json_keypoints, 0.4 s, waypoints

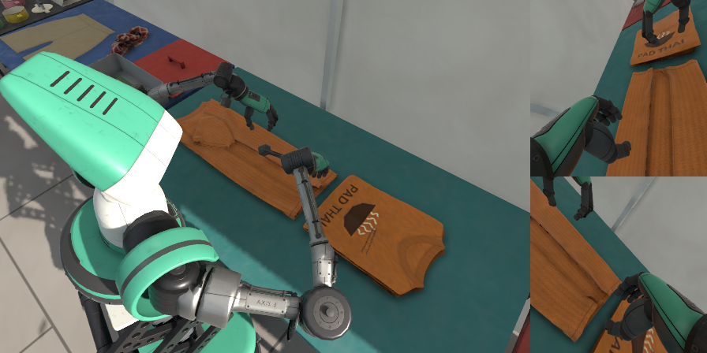R 515 -82 140, 0 -1 -100, 89 46 -1, 47, tips 15 15 125, 21 78 125, 4 78 125, -12 78 122, -28 80 109. L 533 195 141, -1 0 -100, -79 61 1, 44, tips 16 -19 124, 21 -77 125, 4 -80 125, -13 -79 122, -27 -80 109. Base. Camera 102 -537 902, 32 55 -77, 83 -56 -5
{"right": {"points": [514.5, -80.6, 259.7, 484.9, -98.0, 139.9, 544.6, -66.7, 139.6], "thumb": [15.0, 15.3, 124.5], "index": [21.2, 77.7, 125.1], "middle": [3.7, 77.6, 125.2], "ring": [-12.3, 78.3, 121.7], "little": [-27.8, 80.1, 109.2]}, "left": {"points": [534.5, 195.3, 260.9, 508.1, 215.0, 141.1, 558.9, 175.6, 140.7], "thumb": [15.6, -19.0, 123.9], "index": [20.9, -77.1, 125.0], "middle": [3.8, -79.5, 124.9], "ring": [-12.7, -79.2, 122.0], "little": [-27.3, -80.3, 109.0]}, "base": [0.0, 0.0, 0.000]}

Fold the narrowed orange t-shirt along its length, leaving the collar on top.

{"right": {"points": [491.9, -83.6, 243.1, 473.2, -111.9, 123.2, 511.1, -56.4, 123.1], "thumb": [14.9, 15.1, 124.5], "index": [21.2, 78.2, 125.2], "middle": [3.8, 77.3, 124.7], "ring": [-12.3, 77.9, 121.7], "little": [-27.7, 80.2, 109.1]}, "left": {"points": [578.3, 119.8, 248.8, 558.7, 146.9, 128.8, 598.4, 93.1, 128.8], "thumb": [15.4, -16.2, 124.2], "index": [21.1, -78.4, 125.2], "middle": [3.8, -78.5, 124.7], "ring": [-12.7, -78.6, 121.9], "little": [-27.4, -80.1, 108.9]}, "base": [0.2, -0.2, -0.001]}
